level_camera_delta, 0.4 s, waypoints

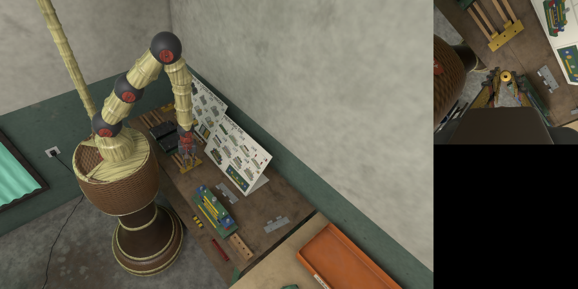R -122 1178 867, 1 100 0, 100 -1 8, 26. Base. Camera 2173, 2 76 65, 100 -3 0

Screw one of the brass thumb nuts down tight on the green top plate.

R598481369500467500474 B500500500
